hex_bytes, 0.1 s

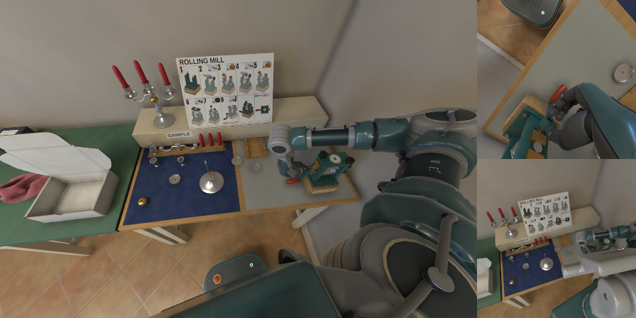R 249 545 326, 87 47 10, -47 88 -5, 16, tips 15 31 124, 23 62 125, 6 62 125, -10 40 66, -22 39 59. Camera 665, 0 82 58, 100 0 0

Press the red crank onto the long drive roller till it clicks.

8037E682F7FE7FA7EDD50800800800800800800800800800800800800800800800
